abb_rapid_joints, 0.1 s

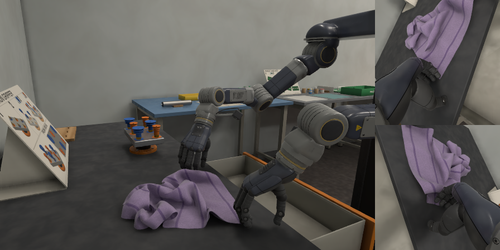R joints 13 58 -46 48 45 -63 -22, 671 -115 878, -3 -11 -99, 78 62 -9, 44, tips 15 17 124, 22 76 125, 4 76 125, -13 77 122, -28 79 109. L joints 28 64 -69 52 65 -58 -22, 661 183 878, -4 11 -99, -79 60 10, 44, tips 15 -17 125, 21 -76 125, 4 -76 125, -12 -77 122, -27 -79 109. Torso joints 611. Base. Camera 1007 571 1213, -39 -89 -25, -92 40 0
T_ROB_R: MoveAbsJ [13.4,57.7,-45.9,47.7,45.3,-63.1,-22.5], vmax, fine, tool0;
T_ROB_R: g_MoveTo 44.3;
T_ROB_R: Set_thumb [14.6,16.8,124.1];
T_ROB_R: Set_index [21.5,76.1,125.3];
T_ROB_R: Set_middle [3.8,76.2,125.1];
T_ROB_R: Set_ring [-12.8,77.2,122.0];
T_ROB_R: Set_little [-27.5,78.8,109.3];
T_ROB_L: MoveAbsJ [28.2,64.2,-69.5,51.5,65.0,-57.7,-22.0], vmax, fine, tool0;
T_ROB_L: g_MoveTo 43.7;
T_ROB_L: Set_thumb [14.7,-17.2,124.5];
T_ROB_L: Set_index [20.9,-75.8,125.1];
T_ROB_L: Set_middle [4.2,-76.1,125.0];
T_ROB_L: Set_ring [-12.3,-76.8,121.7];
T_ROB_L: Set_little [-27.4,-79.2,109.2];
Set_torso [610.9];
Set_base [0.0,0.0,0.0];

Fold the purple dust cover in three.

T_ROB_R: MoveAbsJ [13.1,57.9,-45.9,47.3,45.3,-63.3,-22.5], vmax, fine, tool0;
T_ROB_R: g_MoveTo 44.4;
T_ROB_R: Set_thumb [14.7,16.9,124.2];
T_ROB_R: Set_index [20.6,75.1,125.3];
T_ROB_R: Set_middle [3.8,76.3,125.1];
T_ROB_R: Set_little [-27.6,79.0,109.3];
T_ROB_L: MoveAbsJ [28.1,64.4,-69.4,51.3,65.0,-57.9,-22.0], vmax, fine, tool0;
T_ROB_L: g_MoveTo 44.3;
T_ROB_L: Set_thumb [14.8,-17.1,124.5];
T_ROB_L: Set_index [20.9,-75.7,125.1];
T_ROB_L: Set_middle [4.2,-76.3,125.8];
T_ROB_L: Set_ring [-12.4,-76.7,121.7];
T_ROB_L: Set_little [-27.4,-79.9,109.1];
